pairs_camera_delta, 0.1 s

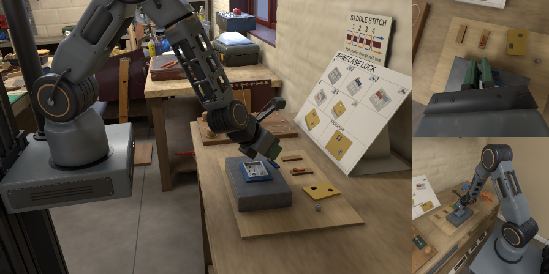R 173 36 847, 66 42 62, 51 34 -79, 9. Base. Camera 507, -5 -91 -42

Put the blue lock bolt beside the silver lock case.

position x=-13 y=-5 z=-4 rotation rx=+0.1 ry=+7.0 rz=+2.8 grip=-2 | base forward=+0 left=+0 turn_left=+0.0
